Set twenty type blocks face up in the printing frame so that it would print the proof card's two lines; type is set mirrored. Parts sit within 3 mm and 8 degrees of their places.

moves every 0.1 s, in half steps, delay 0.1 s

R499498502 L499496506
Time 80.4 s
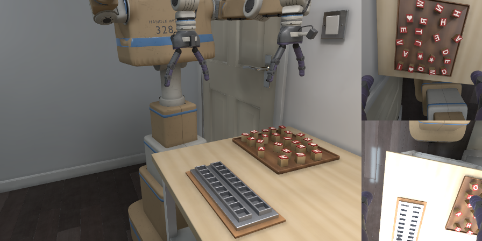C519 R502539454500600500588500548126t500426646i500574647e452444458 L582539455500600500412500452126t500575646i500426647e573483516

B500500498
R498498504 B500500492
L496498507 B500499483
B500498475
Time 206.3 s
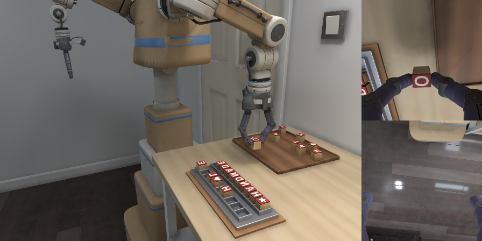C519 R377539528500600500541500409126t500426646i500574647e384444578 L547580419500600501597500525019t500518646i500482646e506483400

L395502438499492502500
L393506446500492500500
L398510453498492499500
L421508469497494501500
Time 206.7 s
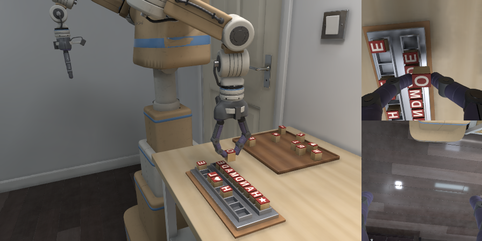C519 R377539528500600500541500409126t500426646i500574647e384444578 L525581404500600501595500530019t500518646i500482646e482480403

L446504482499496502500
L474500494
hold
L501498503
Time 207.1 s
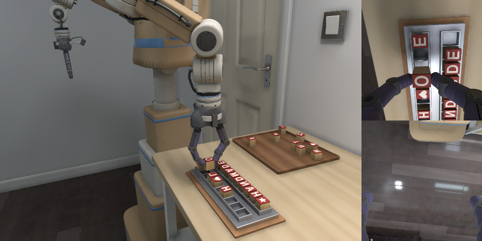C519 R377539528500600500541500409126t500426646i500574647e384444578 L513582399500600500594500533019t500518646i500482646e472479406

hold
L501498503
L501506503498498499500
L503518504500496500500
L503524504
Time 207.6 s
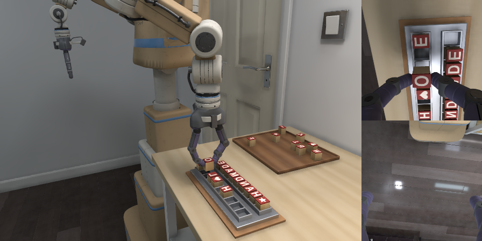C519 R377539528500600500541500409126t500426646i500574647e384444578 L513583399500600500594500534019t500518646i500482646e472479406

L501522503
L501520503
L501518503t500494498i500510497
L501512503t500498499i500503499
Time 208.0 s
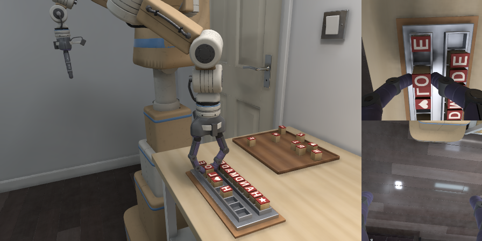C519 R377539528500600500541500409126t500426646i500574647e384444578 L513589399500600500594500535019t500518646i500482646e473483406

L501504503t500501500i500499500
Lt500503500i500497500
Lt500505500i500495500
Lt500504500
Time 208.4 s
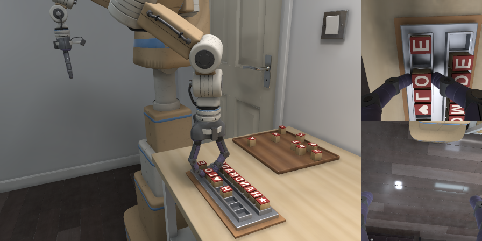C519 R377539528500600500541500409126t500426646i500574647e384444578 L513591399500600500594500535023t500520646i500481646e473485406

hold
Lt500501500
L501486503t500501500i500499500
L501474503
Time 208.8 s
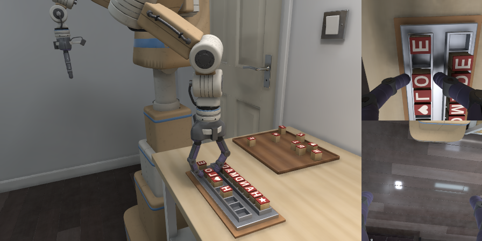C519 R377539528500600500541500409126t500426646i500574647e384444578 L513591399500600500594500535031t500524646i500477646e473485406

L501464503
L503460504500502500500i500501500
L518468509500508500500t500496499i500506499
L537478516500518500500t500501500i500501500
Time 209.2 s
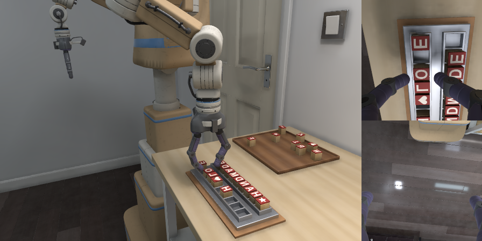C519 R377539528500600500541500409126t500426646i500574647e384444578 L513585399500600500594500534032t500525646i500476646e472480406

L564488528500532500500t500497500i500505499
L587492540500542500500t500501501i500498501
L602494552500550500500
L602496559499554502500
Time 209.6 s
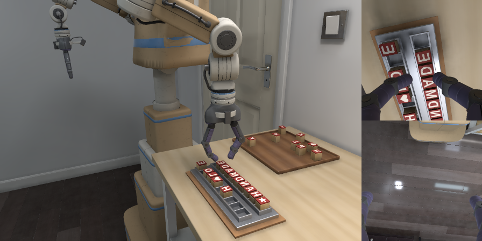C519 R377539528500600500542500409126t500426646i500574647e384444578 L525582405500600500599500514026t500522646i500480646e482482403

L601496567499556502500
L596496571500556500500e615504495
L592496576500554500500e617492503
L586498582500554500500
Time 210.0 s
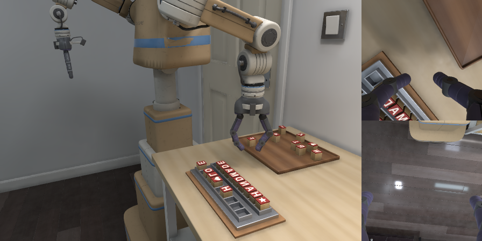C519 R377539528500600500541500409126t500426646i500574647e384444578 L546582417500600500597500475030t500524646i500478647e505486400

L584498587498556499500
L581498593501556498500
L575500596501556498500
L567506602501556498500
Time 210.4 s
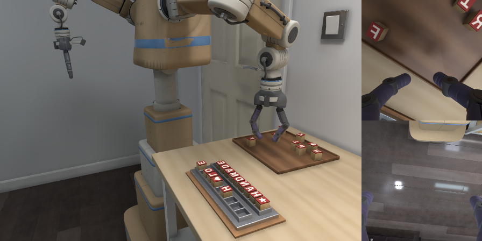C519 R377539528500600500541500409126t500426646i500574647e384445578 L564582435500600499580500440030t500524646i500478647e531484405

Re500500496 L558514601500554500500e602498572
L552520596500550500500e586510573
L537518577502538501500e561512560
L526510554501526498500
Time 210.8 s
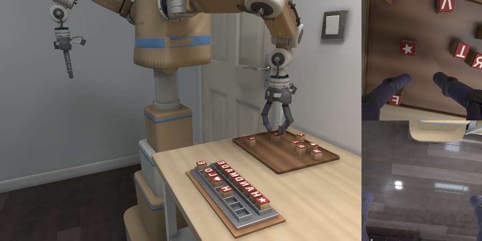C519 R377539528500600500541500409126t500426646i500574647e384444578 L575584453500600499556500417030t500524646i500478647e553483420

L511504526501514498500
hold
hold
hold
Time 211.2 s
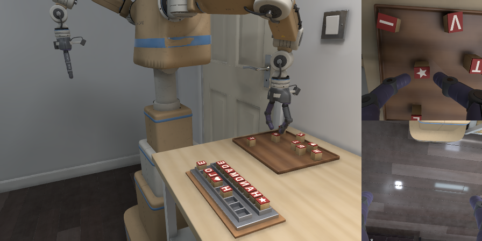C519 R377539528500600500541500409126t500426646i500574647e384445577 L580587462500600500541500409030t500524646i500478647e559484426

L502510501
L502522501
L502526501
L501522503t500494500i500506500
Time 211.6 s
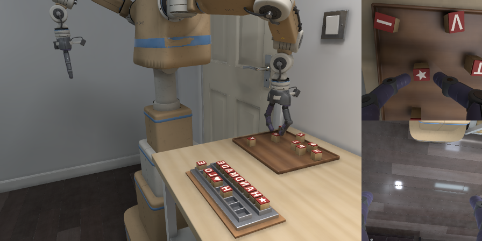C519 R377539528500600500541500409126t500426646i500574647e384444577 L580589462500600500541500409030t500524646i500478647e559485427

L501514503
L499506502t500499499i500502499
Lt500496498i500507497
Lt500492497i500512496
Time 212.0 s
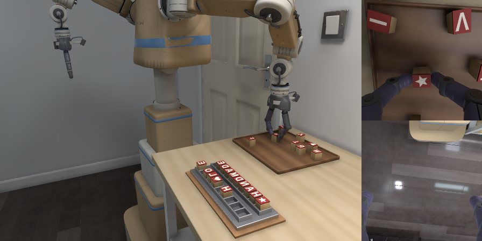C519 R377539528500600500541500409126t500426646i500574647e384444577 L580593462500600500541500409022t500520646i500481647e560487428

L501498503t500489496i500516494
Lt500486495i500520492
L501496503i500518493
L501480503t500488496
